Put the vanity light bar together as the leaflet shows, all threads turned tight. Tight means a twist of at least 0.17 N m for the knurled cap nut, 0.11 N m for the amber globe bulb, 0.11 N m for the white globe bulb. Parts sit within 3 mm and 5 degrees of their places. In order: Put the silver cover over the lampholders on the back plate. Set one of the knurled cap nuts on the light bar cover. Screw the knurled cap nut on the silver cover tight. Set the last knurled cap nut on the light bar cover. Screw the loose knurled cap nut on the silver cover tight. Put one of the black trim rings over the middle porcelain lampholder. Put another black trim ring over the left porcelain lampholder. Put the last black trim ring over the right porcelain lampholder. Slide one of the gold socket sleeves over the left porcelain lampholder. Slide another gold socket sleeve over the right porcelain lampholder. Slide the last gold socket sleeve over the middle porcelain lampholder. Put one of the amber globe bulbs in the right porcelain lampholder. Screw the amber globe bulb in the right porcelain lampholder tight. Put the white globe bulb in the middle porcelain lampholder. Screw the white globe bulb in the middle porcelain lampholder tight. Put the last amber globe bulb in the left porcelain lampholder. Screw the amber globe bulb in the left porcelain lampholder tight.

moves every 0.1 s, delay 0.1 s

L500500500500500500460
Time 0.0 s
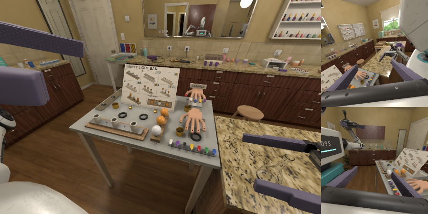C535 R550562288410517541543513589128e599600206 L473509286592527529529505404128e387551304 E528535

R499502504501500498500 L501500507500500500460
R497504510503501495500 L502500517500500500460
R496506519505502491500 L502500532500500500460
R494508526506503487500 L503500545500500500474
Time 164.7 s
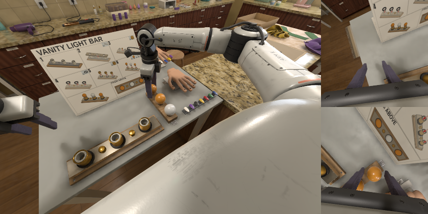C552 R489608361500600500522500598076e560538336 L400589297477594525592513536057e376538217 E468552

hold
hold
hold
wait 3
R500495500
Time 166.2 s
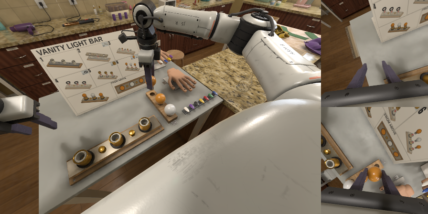C552 R488591356500600501511500599051e561531336 L400589297477594525592513536057e376538217 E468552

R495488454500486499500
R494495452500486500500e497495500
R495499451499486500500e496496500
R496501451498486500500e492497500
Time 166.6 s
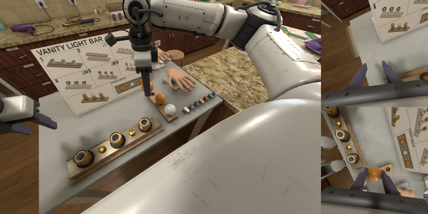C552 R486585337500600501489499599051e561528335 L400589297477594525592513536057e376538217 E468552

R495503453499487500500
R495504459499489500500
R497506467499491500500
R498507478499493500500
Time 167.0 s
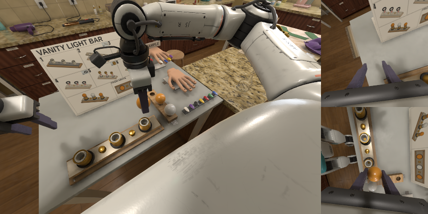C552 R484586317500600501470499595051e556527336 L400589297477594525592513536057e376538217 E468552

R499508487499495500500
R499505494
hold
hold
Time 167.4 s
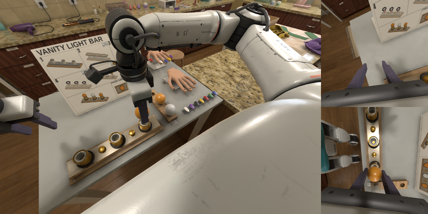C552 R484589310500600500463500593051e554529336 L400589297477594525592513536057e376538217 E468552

hold
hold
R500506501501500500500
R500511501
R500511500
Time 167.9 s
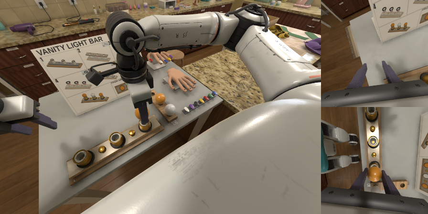C552 R483590310500600500463500593051e554529336 L400589297477594525592513536057e376538217 E468552

R500509501
R500509500
R500508500
hold
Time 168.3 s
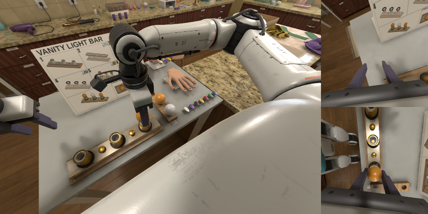C552 R483595310500600500463500593051e554531336 L400589297477594525592513536057e376538217 E468552

hold
hold
R500501501500508500500
R500501501500518500500
R500501501500532500500
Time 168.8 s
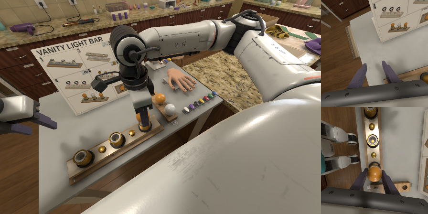C552 R483595310500600500467500594051e554532336 L400589297477594525592513536057e376538217 E468552

R500501501500544500500
R500501501500549500500
R500501501500550500500e501497500
R500501501500550500500
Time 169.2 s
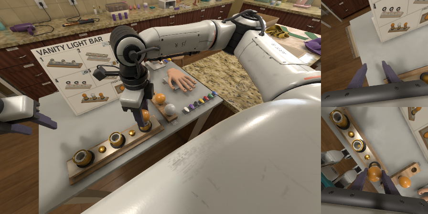C552 R484595310500600500516500599051e554532336 L400589297477594525592513536057e376538217 E468552

R500501501501550500500
R500501501501551500500
R500501501500551501500e500496499
R500501501500550500500
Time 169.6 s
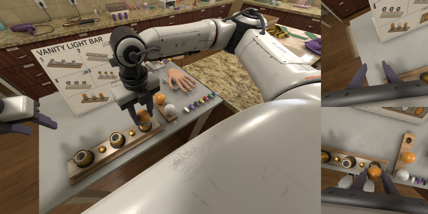C552 R483595310500600500580500561051e554531336 L400589297477594525592513536057e376538217 E468552

R500501501500550500500
R500501501500550500500
R500501501500550500500
R501501501501550500500
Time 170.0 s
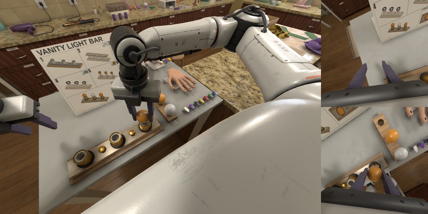C552 R483595310500600500598500479051e554529336 L400589297477594525592513536057e376538217 E468552

R501501501501547500512e502495500
R501501501500532500500
hold
R500501501501483501500
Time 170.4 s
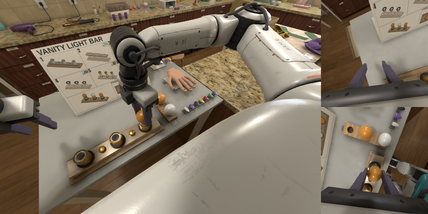C552 R484595310500600500566500425059e554528336 L400589297477594525592513536057e376538217 E468552

R499500500501458500500
R500499500500448500500
R500500500500447500500
R500501500500446500500
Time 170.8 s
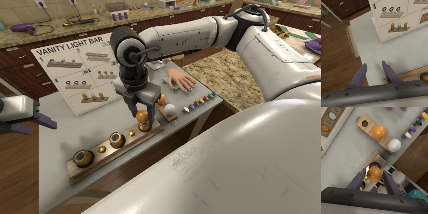C552 R484595310500600500593500464063e554529336 L400589297477594525592513536057e376538217 E468552

R500500500500446500500e500501500
R500500500500446500500
R500500500500446500500
R500500500500446499500
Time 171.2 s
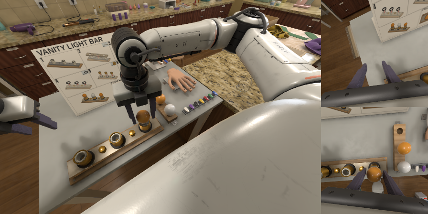C552 R484596310500600500590500544063e554531336 L400589297477594525592513536057e376538217 E468552

R500500500500447499500
R500500500500447500500e501499500
R500500500500446500500
R500500500500446500500
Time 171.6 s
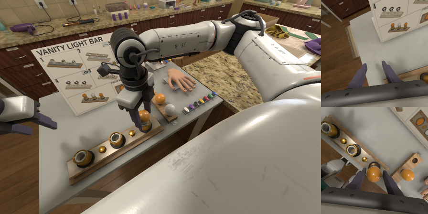C552 R484596310500600500530500596063e554531336 L400589297477594525592513536057e376538217 E468552

R499500500500446500500
R500500500500446500500
R500500499500446500500
R500500500500446500500
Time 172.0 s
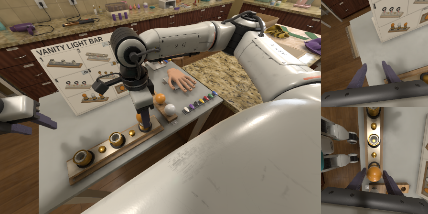C552 R483596310500600501450499587063e554532336 L400589297477594525592513536057e376538217 E468552

R500500500500447499500e499498500
R500500500500447499500
R500500500500446500500
R500500500500446500500
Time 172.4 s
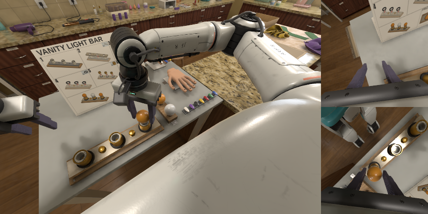C552 R483596310500600501403500523063e554533336 L400589297477594525592513536057e376538217 E468552

R500500500500446499500
R500500500500446499500
R500500500500446500500
R500500500500447500500e501498500
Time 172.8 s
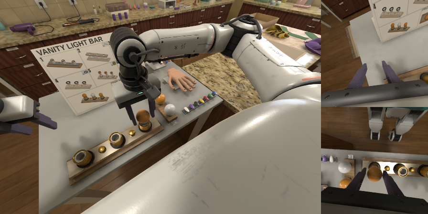C552 R484596310500600500417500444063e554534336 L400589297477594525592513536057e376538217 E468552

R500500500500447500500
R500500500500446500500
R500500501500449500484
R500500500500466500500
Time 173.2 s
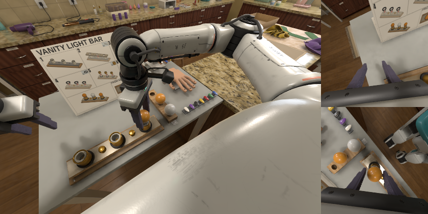C552 R484595310500600500484500401063e554534336 L400589297477594525592513536057e376538217 E468552

R500500500500484500500
R500500500501494500500
hold
hold
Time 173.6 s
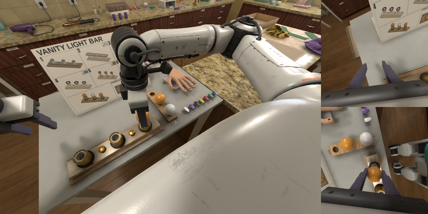C552 R484595310500600500517500402051e554535336 L400589297477594525592513536057e376538217 E468552

R500500501500500500495
hold
hold
R500500501501523500500
R500500501501546500500
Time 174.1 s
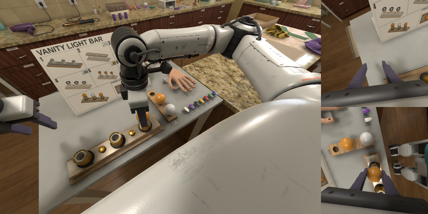C552 R484595310500600500518500402051e554535336 L400589297477594525592513536057e376538217 E468552

R500501501500554500500e501496500
R500501501500554500500
R500501501500554500500
R500501501500555500500
